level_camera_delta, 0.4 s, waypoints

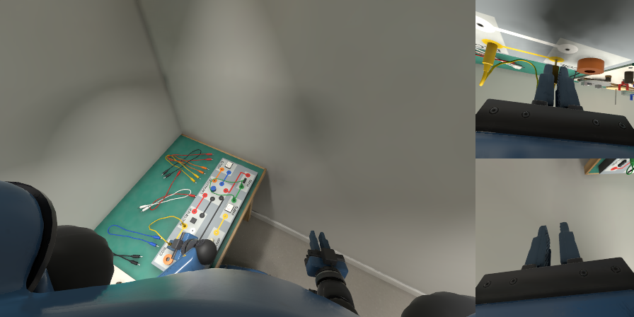R 253 645 144, 14 49 86, -99 0 16, 18. L -263 833 156, -71 67 21, -29 0 -96, 10. Base. Camera 900, 0 82 57, 100 0 0

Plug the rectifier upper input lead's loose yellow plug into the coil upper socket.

R500500500 L499509500500501499490 B500500500
